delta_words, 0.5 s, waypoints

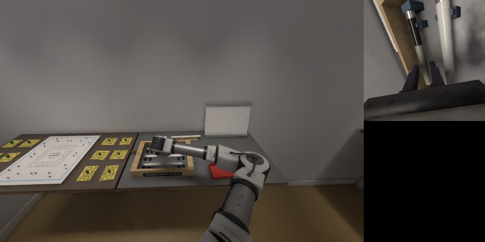R -104 546 535, -2 77 64, 2 64 -77, 26. Base. Camera 592, 0 54 84, 100 0 0

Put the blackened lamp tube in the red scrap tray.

R down 4 away 3 tipaway 1 close 26 B500500500
